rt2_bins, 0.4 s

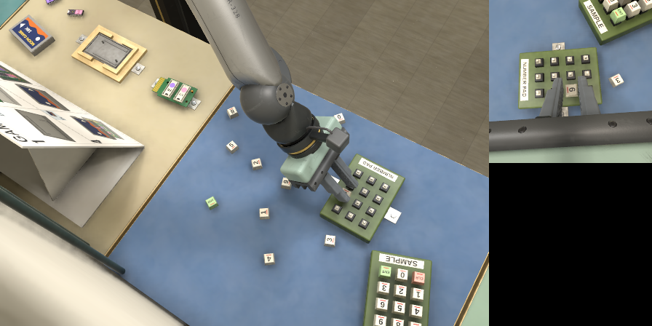R 585 -378 64, 62 1 -78, 1 -100 0, 19. Base. Camera 673 -671 822, -31 29 -90, 83 54 -11

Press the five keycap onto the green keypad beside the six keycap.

0 117 129 136 128 128 85 211 128 128 128
